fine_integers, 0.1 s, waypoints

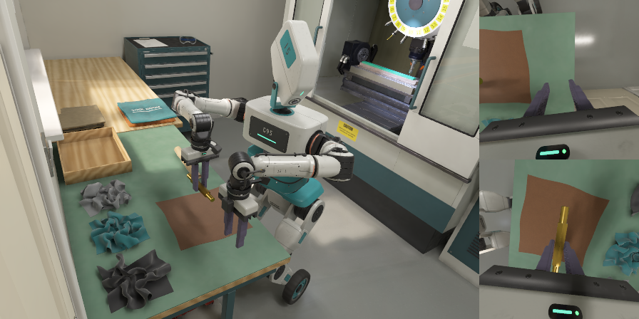R 472 -34 122, 0 0 -100, 99 -17 0, 25. L 562 236 122, 0 0 -100, 16 99 0, 51. Base. Camera 1116 718 837, -64 -57 -51, -70 71 8
47245,-3433,12216,-24001,-20189,-22,2484,56180,23619,12209,-2575,-31297,-44,5079,0,0,0

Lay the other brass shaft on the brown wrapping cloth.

47222,-3432,12407,-24028,-20144,-3,1251,56152,23627,12230,-2394,-31444,-27,5079,-1,4,-285
